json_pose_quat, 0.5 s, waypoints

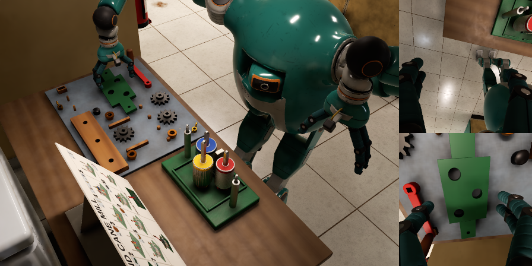R 384 -437 78, 0 0 -100, 97 -25 0, 102, tips 0 -60 146, 12 59 147, -12 59 147. L 323 332 306, 0 0 -100, 0 -100 0, 126, tips 0 75 145, 12 -74 147, -12 -74 147. Base. Camera 926 521 928, -49 -48 -73, -72 70 2
{"right": {"position": [0.384, -0.437, 0.078], "rotation": [0.000, 0.789, 0.614, 0.002], "gripper": 0.102, "thumb": [0.000, -0.060, 0.146], "index": [0.012, 0.059, 0.147], "middle": [-0.012, 0.059, 0.147]}, "left": {"position": [0.323, 0.332, 0.306], "rotation": [0.000, 1.000, 0.002, 0.000], "gripper": 0.126, "thumb": [0.000, 0.075, 0.145], "index": [0.012, -0.074, 0.147], "middle": [-0.012, -0.074, 0.147]}, "base": [0.000, 0.000, 0.000]}

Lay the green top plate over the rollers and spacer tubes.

{"right": {"position": [0.387, -0.436, 0.063], "rotation": [-0.051, 0.788, 0.613, -0.040], "thumb": [0.000, -0.060, 0.145]}}
